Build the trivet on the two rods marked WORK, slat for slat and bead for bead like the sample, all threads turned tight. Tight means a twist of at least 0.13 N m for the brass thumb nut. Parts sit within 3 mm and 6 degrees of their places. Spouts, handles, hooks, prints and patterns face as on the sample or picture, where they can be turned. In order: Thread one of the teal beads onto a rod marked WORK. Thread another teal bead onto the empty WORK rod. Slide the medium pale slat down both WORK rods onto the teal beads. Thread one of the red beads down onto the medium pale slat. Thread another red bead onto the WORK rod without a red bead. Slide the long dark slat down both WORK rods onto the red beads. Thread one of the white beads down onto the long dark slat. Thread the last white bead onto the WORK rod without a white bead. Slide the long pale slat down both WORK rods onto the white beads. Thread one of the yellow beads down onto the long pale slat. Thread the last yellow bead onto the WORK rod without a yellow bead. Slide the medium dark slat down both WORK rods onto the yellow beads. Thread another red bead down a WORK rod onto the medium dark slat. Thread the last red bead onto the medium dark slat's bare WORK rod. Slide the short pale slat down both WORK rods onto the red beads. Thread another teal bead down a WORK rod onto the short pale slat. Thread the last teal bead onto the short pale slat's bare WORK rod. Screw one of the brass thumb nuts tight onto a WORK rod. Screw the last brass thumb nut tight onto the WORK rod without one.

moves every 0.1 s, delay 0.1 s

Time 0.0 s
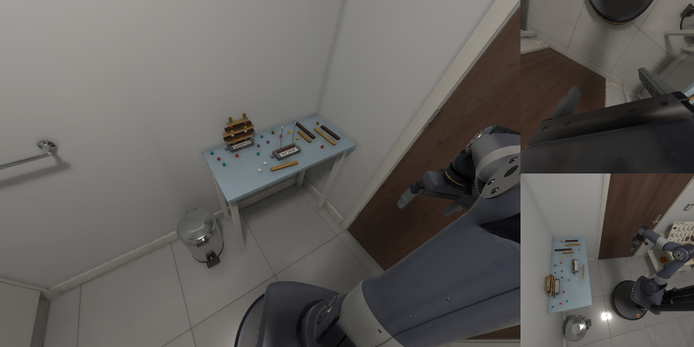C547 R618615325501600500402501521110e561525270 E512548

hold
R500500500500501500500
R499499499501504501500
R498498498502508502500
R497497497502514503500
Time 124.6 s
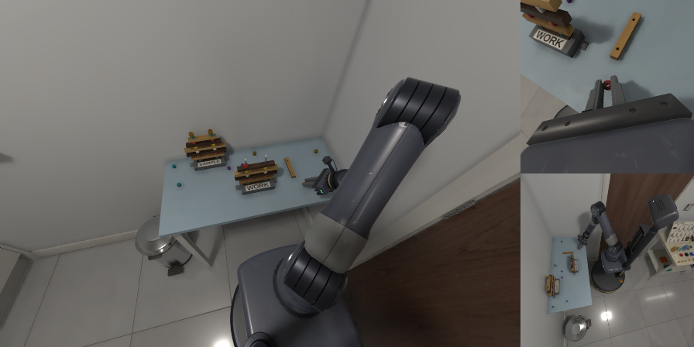C551 R548664371443571542558499581015e565544322 E486553

R474458505
R469459505500501501500
R467462505
R465463506
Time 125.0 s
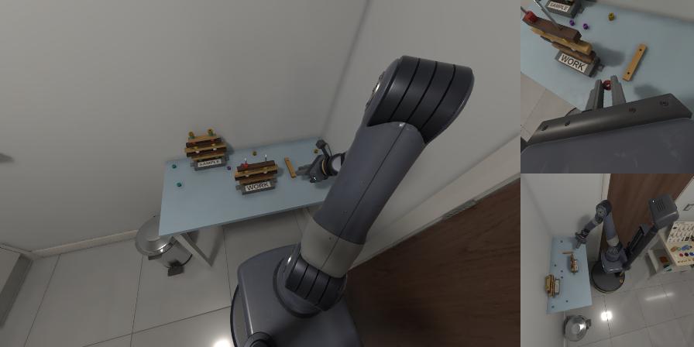C551 R535644373444571542559499580015e547529308 E486553

R463465507
R462468507
R461469507
R462473507
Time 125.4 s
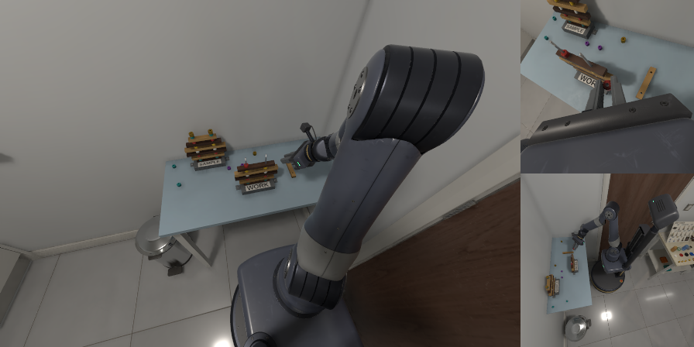C551 R518629376444571542559499580015e536524296 E486553

R466480506
R476492504
R485502502
R493504501
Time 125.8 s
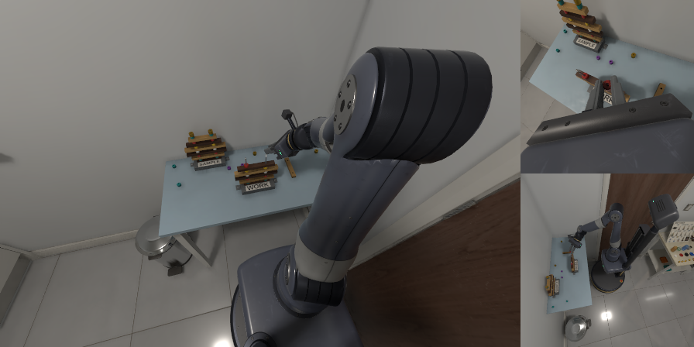C551 R505622378443571542559499581015e532523294 E486553

hold
R500500500
hold
R500501500500501500500
R501504499
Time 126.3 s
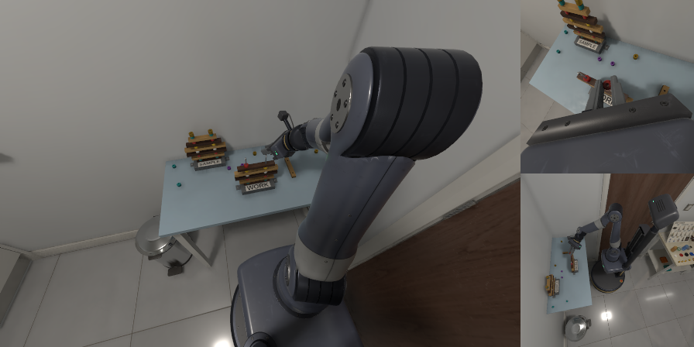C551 R504623379443571542559499580015e532523294 E486553

R501508499
R501512500
R501515500
R500521499
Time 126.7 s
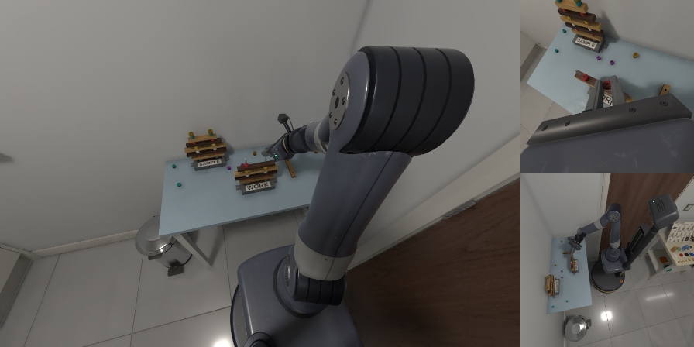C551 R504628378444571543560499580015e533524298 E486553

R500525499
R500523500
R501515500500500500518
R501508500
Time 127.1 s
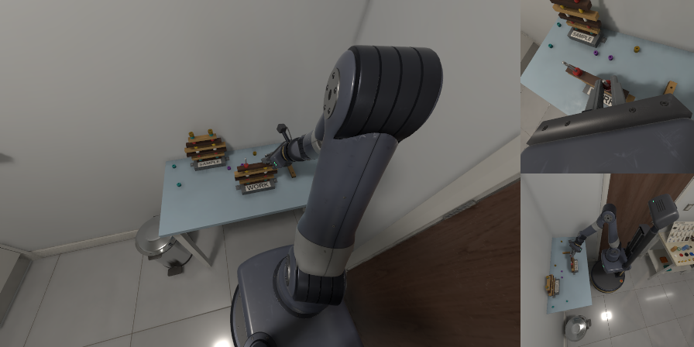C551 R504637378444571543560499580015e534527306 E486553

hold
hold
R500499499
hold
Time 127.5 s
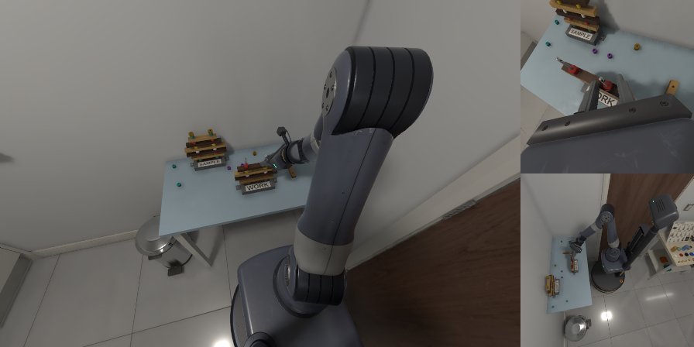C551 R504639378444571543560499580033e534527307 E486553

hold
hold
R508491495
R516483490501501500500
R526481489501504500500
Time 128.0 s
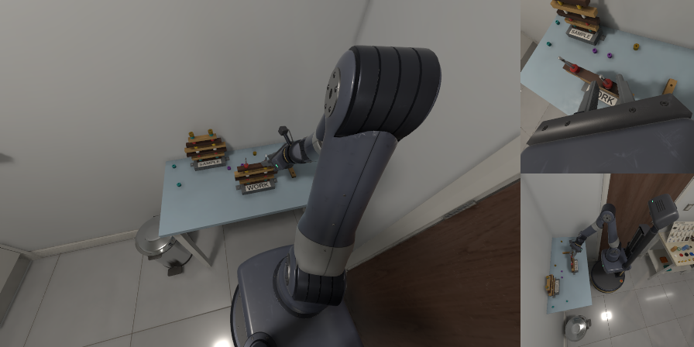C551 R507636377444571543560499580033e534527305 E486553

R533485492500508500500
R538495500499512500500
R538505507499516500500
R533515513500518500500
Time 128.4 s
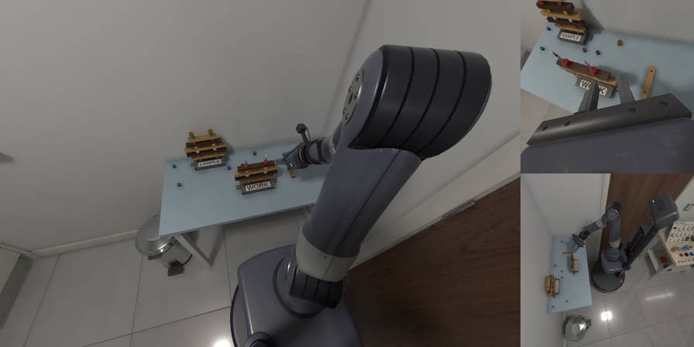C551 R521632376451571551571499570033e536524296 E486553

R527522517500518500500
R522527521500518500500
R518531524500518499500
R513536525500518499500
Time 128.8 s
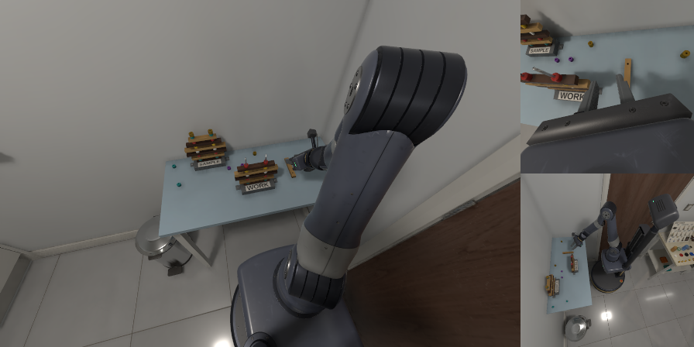C551 R532642384465570562587500549033e540527305 E486553

R510538525500517500500
R507534520500513500500
R505531515500510499500
R503524510501507499500
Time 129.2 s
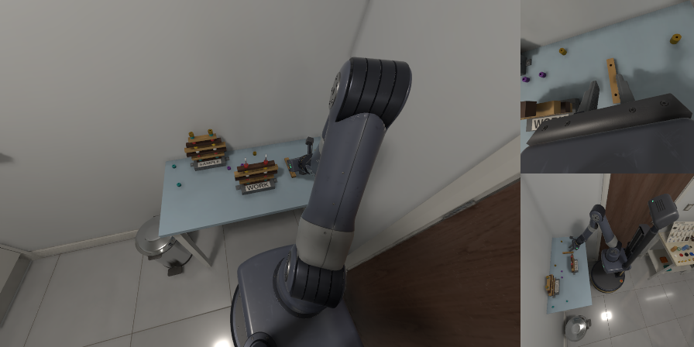C551 R536658393480571568596500528033e542536323 E486553

R501519505501504500500
R501510502
hold
hold
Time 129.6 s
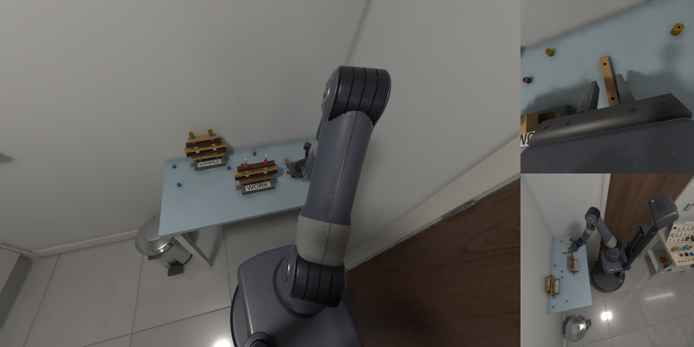C551 R537665396484570569597500523033e542543331 E486553

hold
R500509499
R500519499
R500521499
R500516499
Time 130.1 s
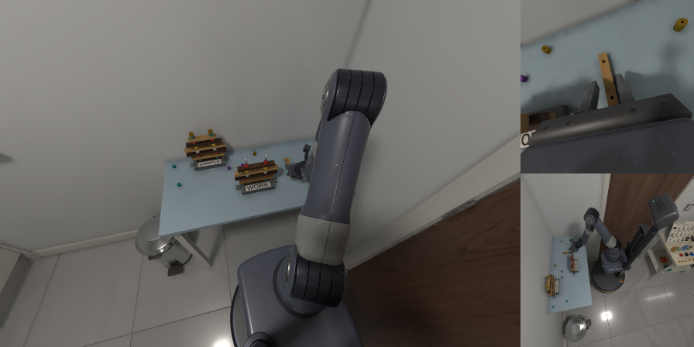C551 R537670396484570569597500523033e543548336 E486553

R500509499
hold
hold
R500499499500500500466
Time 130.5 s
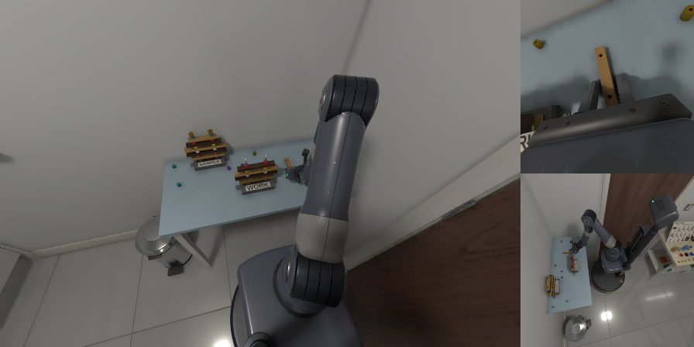C551 R537673396484570569597500523033e544550338 E486553

hold
hold
hold
hold
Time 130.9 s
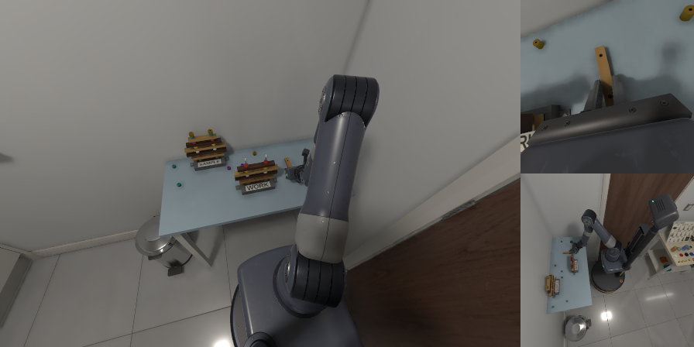C551 R537673396484570569597500523019e544550338 E486553

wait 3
R498487500500497500500
R496474500500492500500
R493469499500487500500
R491470498500483500500
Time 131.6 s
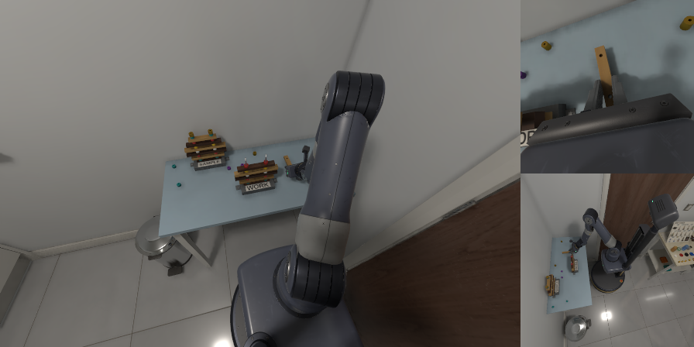C551 R536666396478570568595499531018e544543331 E486553

R490473498500481500500
R490477498500480500500
R489478498500480500500
R489478498500481500500
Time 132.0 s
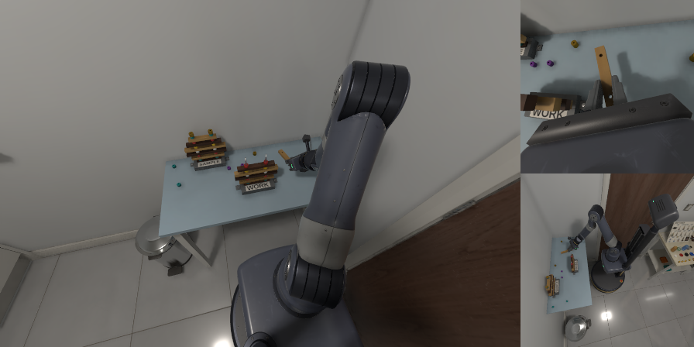C551 R532656395463570560584499554018e545538325 E486553

R489479497499481500500
R489479496499480500500
R488479495500480500500
R488479495500480500500
